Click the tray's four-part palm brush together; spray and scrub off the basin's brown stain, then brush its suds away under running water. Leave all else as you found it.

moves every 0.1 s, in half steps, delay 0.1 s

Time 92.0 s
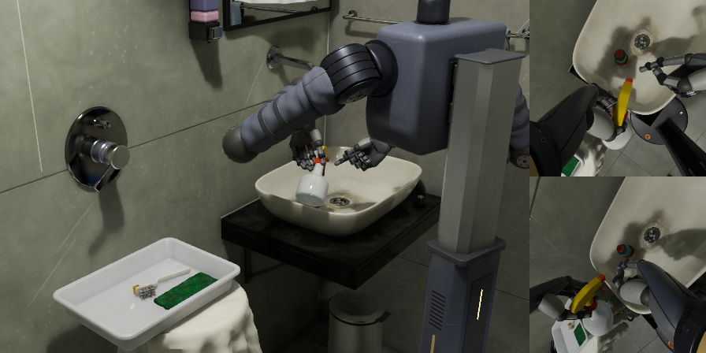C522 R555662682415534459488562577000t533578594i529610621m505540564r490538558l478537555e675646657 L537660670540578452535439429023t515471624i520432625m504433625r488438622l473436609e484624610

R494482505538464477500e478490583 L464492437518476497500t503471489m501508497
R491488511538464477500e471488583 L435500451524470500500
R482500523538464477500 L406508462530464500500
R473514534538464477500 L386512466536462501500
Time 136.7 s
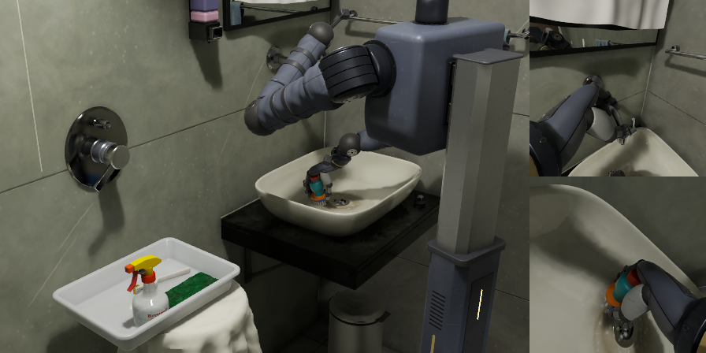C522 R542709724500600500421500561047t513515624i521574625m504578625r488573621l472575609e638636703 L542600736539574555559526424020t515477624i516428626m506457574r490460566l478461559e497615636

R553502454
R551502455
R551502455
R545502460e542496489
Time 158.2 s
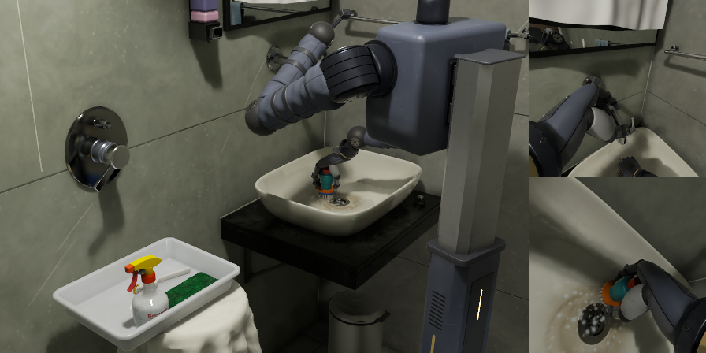C522 R549709742500600500421500561050t514514624i521580625m504579625r487573622l473575609e638644692 L542599736539574555559526424020t515477624i516428626m506457574r490460566l478461559e497615636

R500502426
R523502429
R544502438
R561502455
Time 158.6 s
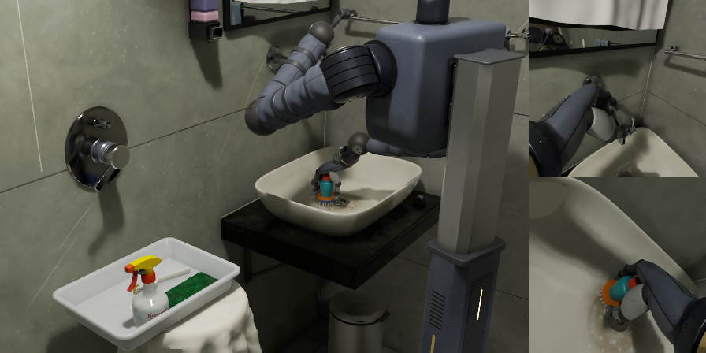C522 R549709725500600500421500561051t514515624i521580625m504579625r487573622l473575609e642648684 L542599736539574555559526424020t515477624i516428626m506457574r490460566l478461559e497615636

R572504473
R575504497
R574502520e565474512
R565502545e552468527
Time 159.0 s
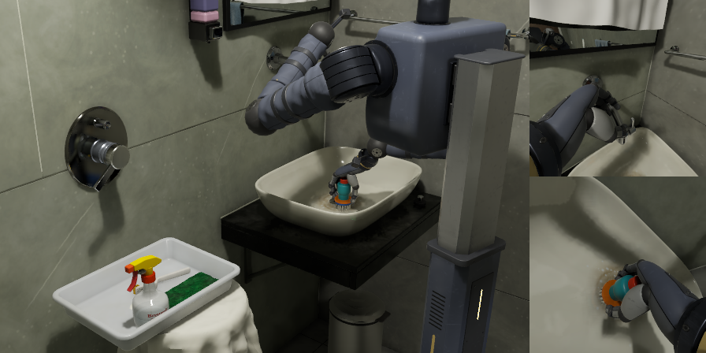C522 R563709721500600500421500561051t515514624i521580625m504579625r487573622l473575609e656647680 L542599736539574555559526424020t515477624i516428626m506457574r490460566l478461559e497615636

R551502560e532470534
R530502572e508476539
R508502576e487482539
R482502570e463490537
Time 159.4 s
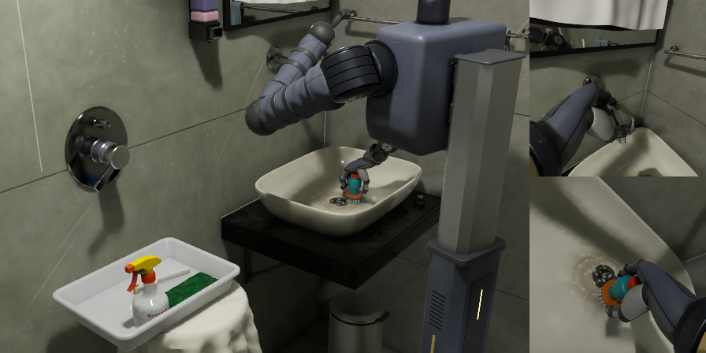C522 R572709734500600500421500561051t515514624i521580625m504579625r487573622l473575609e662641687 L542599736539574555559526424020t515477624i516428626m506457574r490460566l478461559e497615636

R460502561e445498533
R441502541e435504523
R430502516e432510512
R429502490e440514499
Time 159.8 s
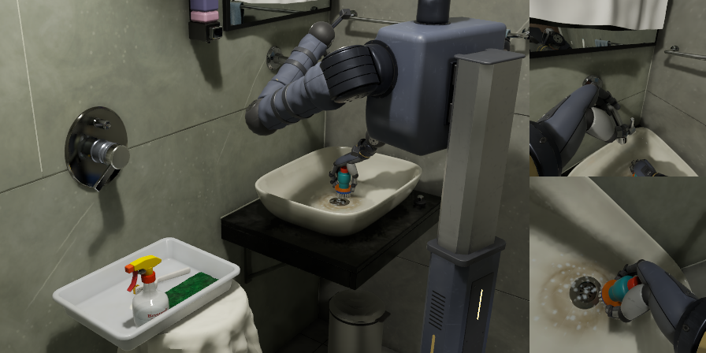C522 R562709745500600500421500561051t515514624i521580625m504579625r487573622l473575609e652641694 L542599736539574555559526424020t515477624i516428626m506457574r490460566l478461559e497615636

R435502468
R448502449m500491498
R465502434
R489502427
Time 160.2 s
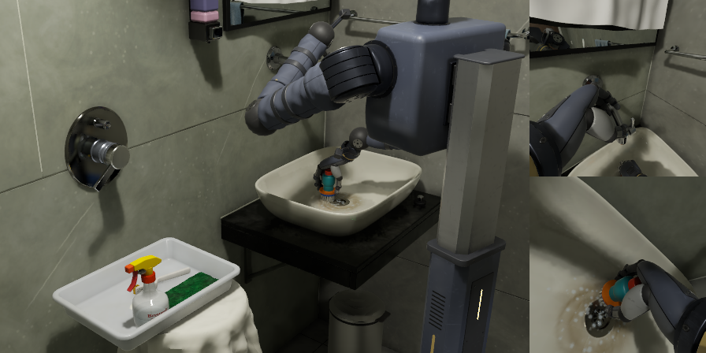C522 R549709737500600500421500561050t515514624i521580625m504579625r487573622l473575609e641644692 L542599736539574555559526424020t515477624i516428626m506457574r490460566l478461559e497615636

R510502426
R536502434
R556502452
R571502478
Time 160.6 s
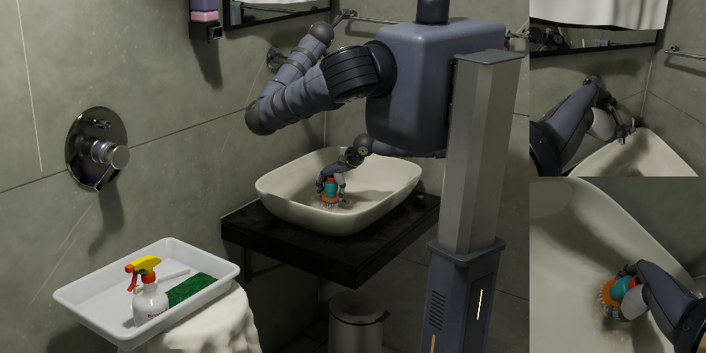C522 R553709723500600500421500561050t515514624i521580625m504579625r487573622l473575609e646648684 L542599736539574555559526424020t515477624i516428626m506457574r490460566l478461559e497615636

R576504499
R572502524
R562502544500500500500
R546502563
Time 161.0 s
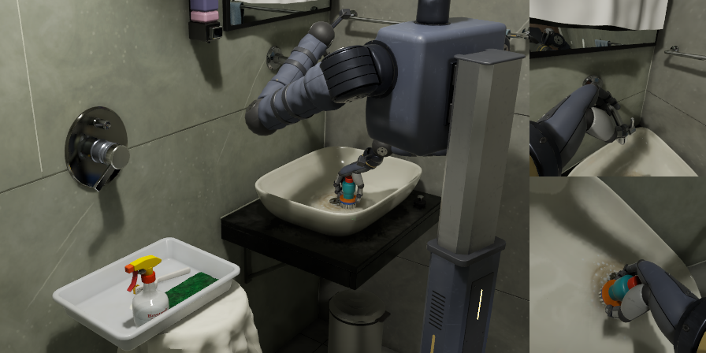C522 R567709724500600500421500561050t515515624i521580625m504579625r487573622l473575609e660645683 L542599736539574555559526424020t515477624i516428626m506457574r490460566l478461559e497615636

R526502573
R500502574
R477502571
R454502556
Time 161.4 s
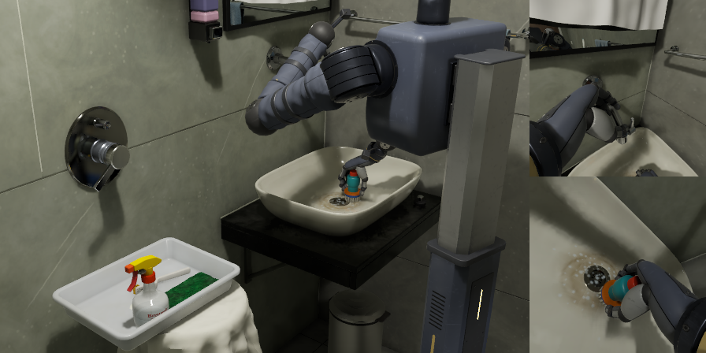C522 R571709737500600500421500561050t515514624i521580625m504579625r487573622l473575609e661640690 L542599736539574555559526424020t515477624i516428626m506457574r490460566l478461559e497615636

R436502534
R429502507
R429502485t500524495m501491498
R439502460e457514489
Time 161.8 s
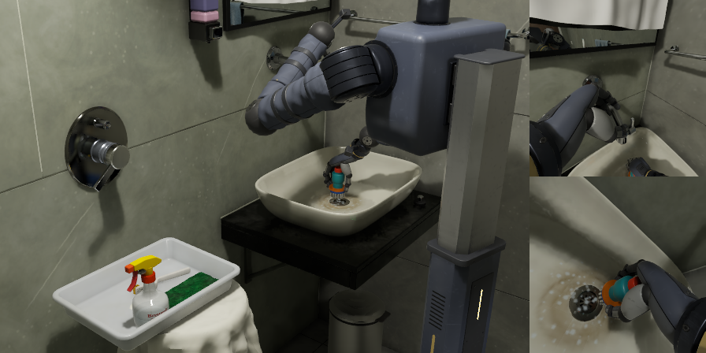C522 R557709744500600500421500561050t515514624i521580625m504579625r487573622l473575609e647641694 L542599736539574555559526424020t515477624i516428626m506457574r490460566l478461559e497615636

R450502442
R472502431
R493502426
R520502429
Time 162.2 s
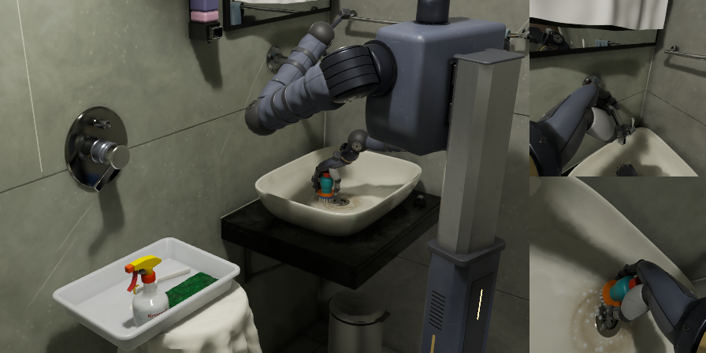C522 R548709732500600500421500561050t513515624i521580625m504580625r487573622l473575609e641645690 L542599736539574555559526424020t515477624i516428626m506457574r490460566l478461559e497615636

R541502438t503524496
R563502457
R572502477
R575502505
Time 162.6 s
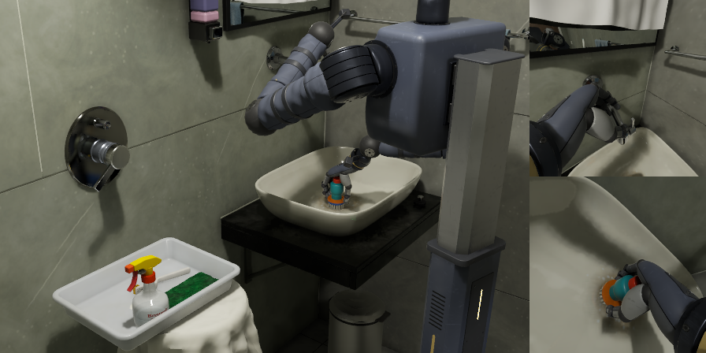C522 R558709721500600500421500561051t514515624i521580625m504580625r487573622l473575609e651647683 L542599736539574555559526424020t515477624i516428626m506457574r490460566l478461559e497615636

R570502525
R561502547
R548502562
R526502573
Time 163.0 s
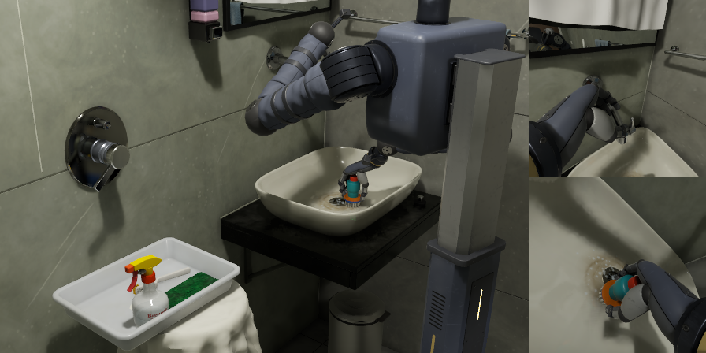C522 R571709727500600500421500561051t515514624i521580625m504579625r487573622l473575609e663642685 L542599736539574555559526424020t515477624i516428626m506457574r490460566l478461559e497615636

R508502576
R488502568
R477502556
R481502531
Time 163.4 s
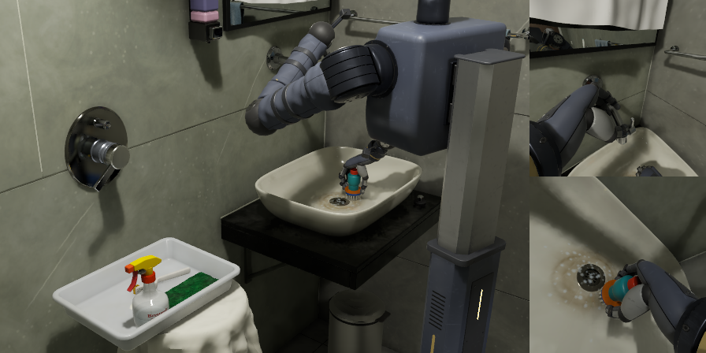C522 R571709742500600500421500561051t515514624i521580625m504579625r487573622l473575609e660639693 L542599736539574555559526424020t515477624i516428626m506457574r490460566l478461559e497615636

hold
hold
hold
R483502515
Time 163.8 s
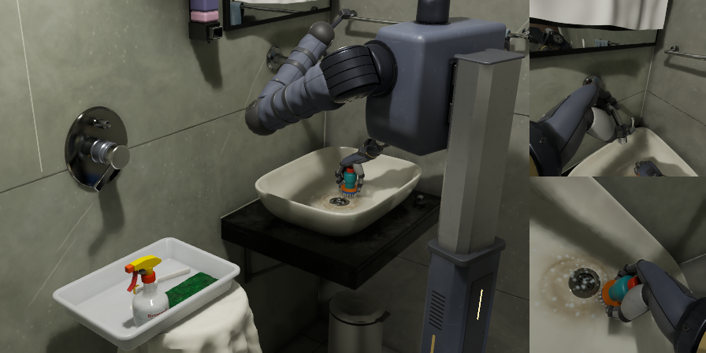C522 R569709744500600500421500561051t515514624i521580625m504579625r487573622l473575609e657638695 L542599736539574555559526424020t515477624i516428626m506457574r490460566l478461559e497615636

R463502527
R443502524
R435502513
R432502495
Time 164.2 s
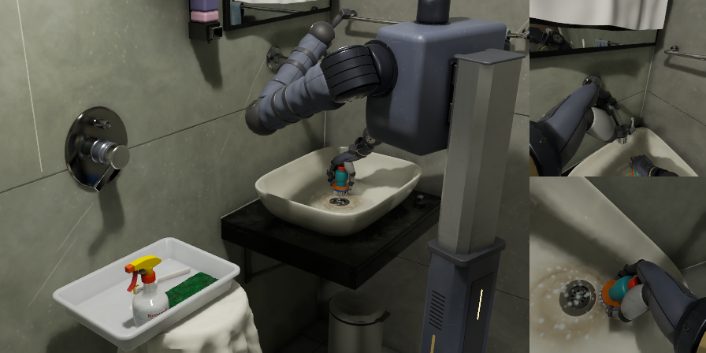C522 R560709749500600500421500561051t514514624i521580625m504579625r487573622l473575609e649639697 L542599736539574555559526424020t515477624i516428626m506457574r490460566l478461559e497615636

R434502481
R440504465
R449504453e469514485
R460504442
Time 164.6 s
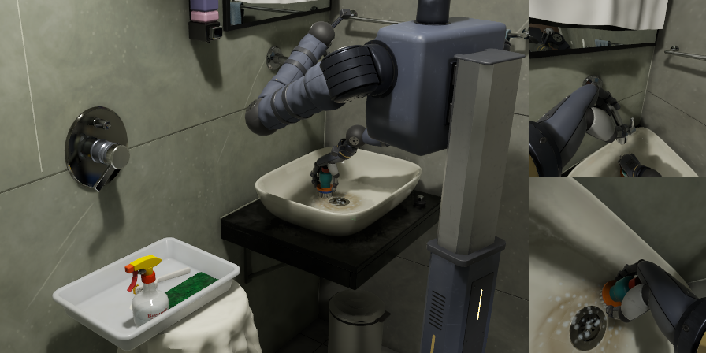C522 R547709744500600500421500561050t514514624i521580625m504579625r487573622l473575609e637641696 L542599736539574555559526424020t515477624i516428626m506457574r490460566l478461559e497615636

R471504437
R487504431t504525495
R501504427
R518504430
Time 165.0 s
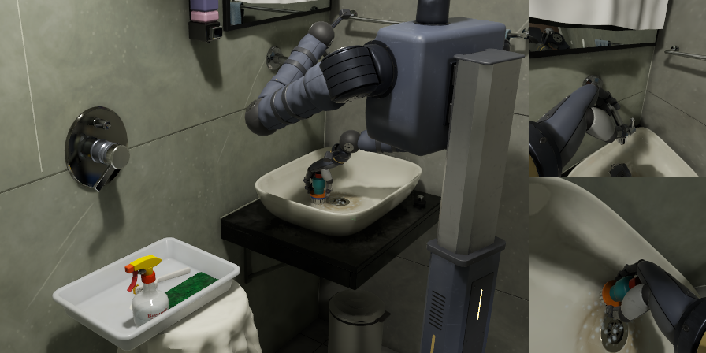C522 R541709732500600500421500561050t514514624i521580625m504579625r487573622l473575609e635645691 L542599736539574555559526424020t515477624i516428626m506457574r490460566l478461559e497615636

R532504435
R546504447
R558504458
R568504475
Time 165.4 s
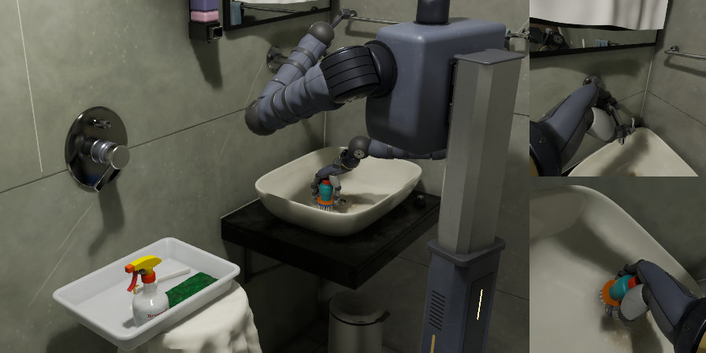C522 R549709718500600500421499561050t516515624i521580625m504579625r487573622l473575609e644648684 L542599736539574555559526424020t515477624i516428626m506457574r490460566l478461559e497615636

R575504487t501523496
R574504506
R570504518
R565504532
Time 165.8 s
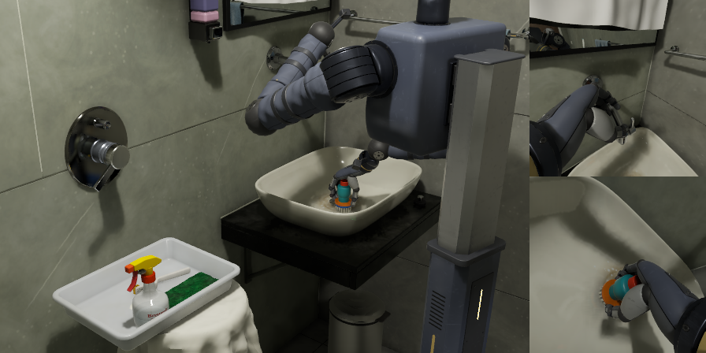C522 R563709717499600500421499561050t516515624i521581625m504580625r487573622l473575609e658646681 L542599736539574555559526424020t515477624i516428626m506457574r490460566l478461559e497615636

R561504542e545466524
R552502554t499524495
R540502562
R527504567
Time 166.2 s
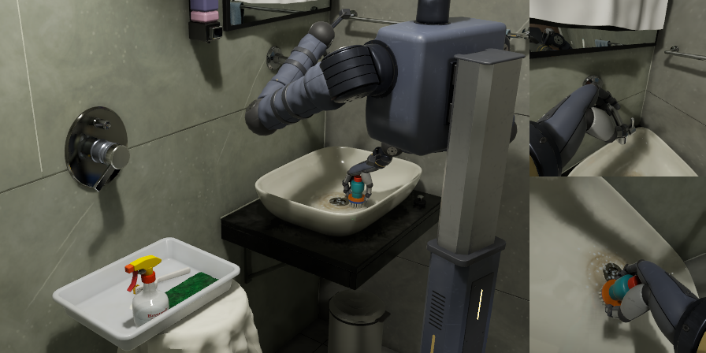C522 R573709725500600500421500561050t516515624i521580625m504580625r487573622l473575609e667640686 L542599736539574555559526424020t515477624i516428626m506457574r490460566l478461559e497615636

R513502569
R499502570
R483502569
R469502562
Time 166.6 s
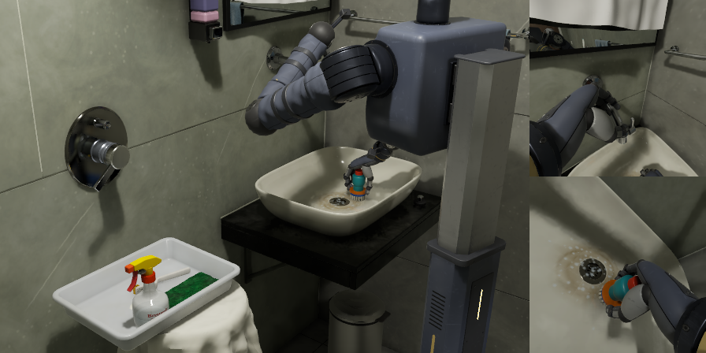C522 R575709741500600500421500561050t514515624i521580625m504580625r487573622l473575609e665636693 L542599736539574555559526424020t515477624i516428626m506457574r490460566l478461559e497615636

R457502553
R445502540
R437502526
R433502509
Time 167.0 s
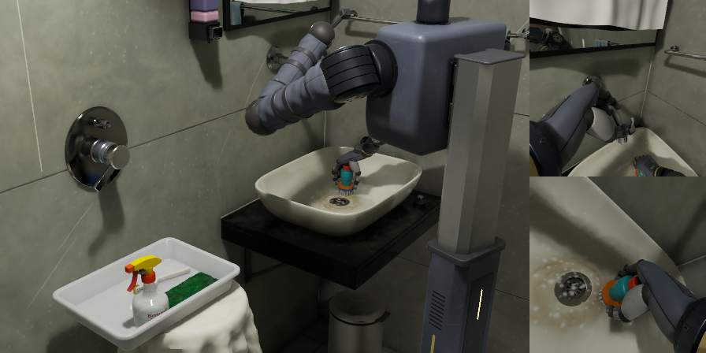C522 R565709751500600500421500561050t514515624i521580625m504580625r487573622l473575609e653636699 L542599736539574555559526424020t515477624i516428626m506457574r490460566l478461559e497615636

R430502496t503524496i500485498
R431502481
R438502469
R447502457
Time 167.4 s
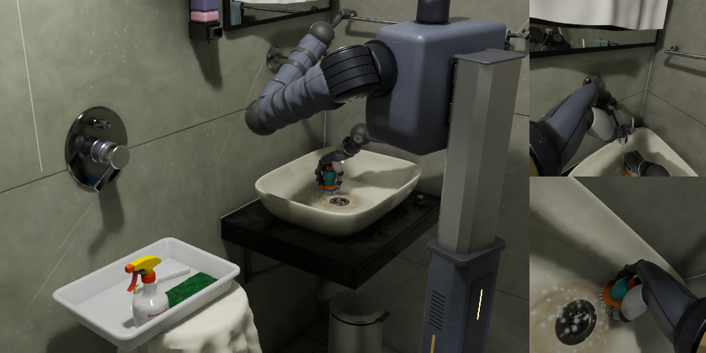C522 R552709750500600500421500561050t513514624i521579625m504579625r487573622l473575609e639638699 L542599736539574555559526424020t515477624i516428626m506457574r490460566l478461559e497615636

R455504449
R465504439
R478502432
R493504429e514518472
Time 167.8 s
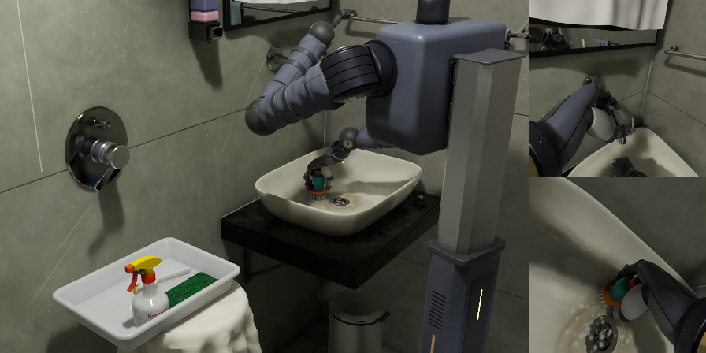C522 R542709739500600500421500561050t514514624i521579625m504579625r487573622l473575609e634642695 L542599736539574555559526424020t515477624i516428626m506457574r490460566l478461559e497615636

R505504429t504525495i499486498
R522504432
R536504437
R548504447
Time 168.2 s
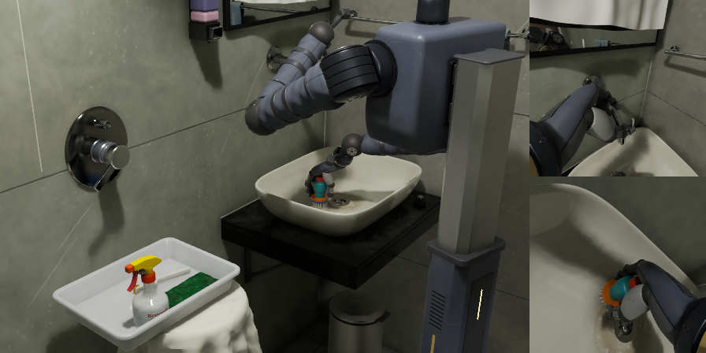C522 R543709723500600500421500561050t515515624i521580625m504579625r487573622l473575609e638646689 L542599736539574555559526424020t515477624i516428626m506457574r490460566l478461559e497615636

R559504459
R567504473
R572504487
R574504503
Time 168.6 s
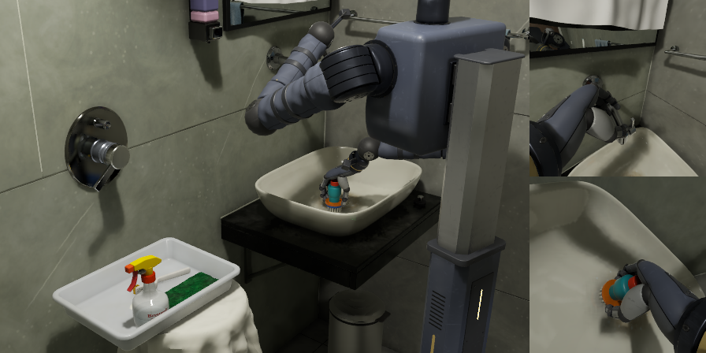C522 R555709716499600500421499561050t516515624i521580625m504580625r487573622l473575609e651647684 L542599736539574555559526424020t515477624i516428626m506457574r490460566l478461559e497615636

R573504519
R566504533
R561504542e543468525
R552502554e532468531
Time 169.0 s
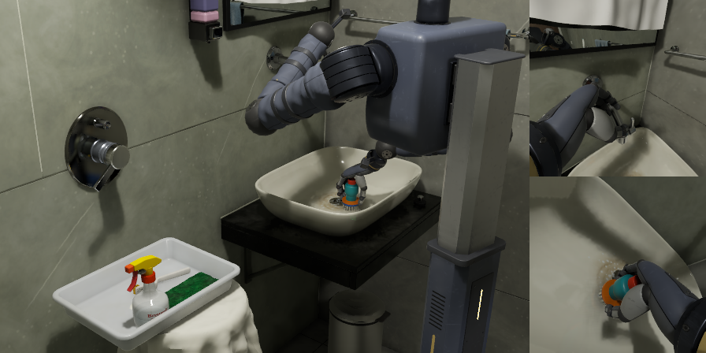C522 R569709720499600500421500561050t516515624i521580625m504579625r487573622l473575609e663642685 L542599736539574555559526424020t515477624i516428626m506457574r490460566l478461559e497615636

R542502561t500524496i499485498m500490498e520470530
R527502567e504474532
R515502571
R500502572
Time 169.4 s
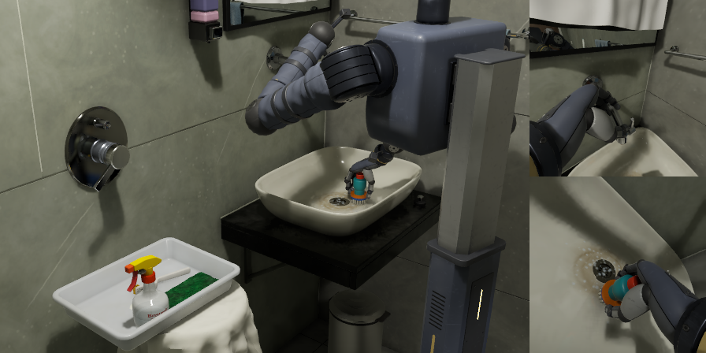C522 R576709733500600500421500561050t516514624i521580625m504579625r487573622l473575609e667636691 L542599736539574555559526424020t515477624i516428626m506457574r490460566l478461559e497615636

R488502568
R475502558
R470502547
R480502527
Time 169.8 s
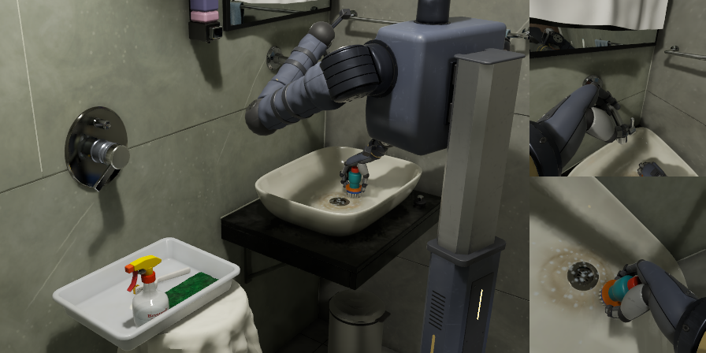C522 R572709746500600500421500561050t515514624i521580625m504579625r487573622l473575609e660634698 L542599736539574555559526424020t515477624i516428626m506457574r490460566l478461559e497615636

hold
R501502502
hold
R497502502
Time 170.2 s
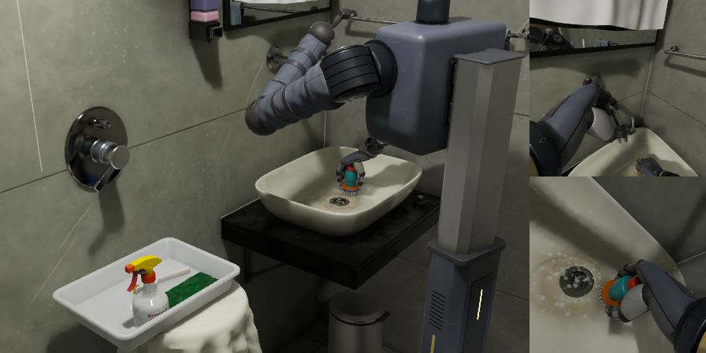C522 R570709748500600500421500561050t515514624i521580625m504579625r487573622l473575609e657634700 L542599736539574555559526424020t515477624i516428626m506457574r490460566l478461559e497615636

R480504510
R459504518
R443504514
R434504504
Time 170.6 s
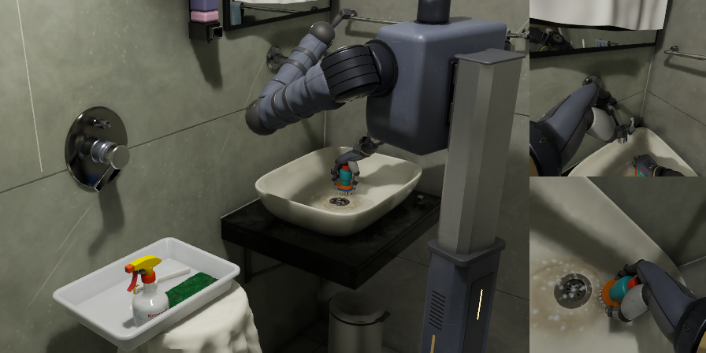C522 R564709751500600500421500561050t515514624i521579625m504579625r487573622l473575609e652635701 L542599736539574555559526424020t515477624i516428626m506457574r490460566l478461559e497615636

R432504488
R434504474
R442504461
R449504450
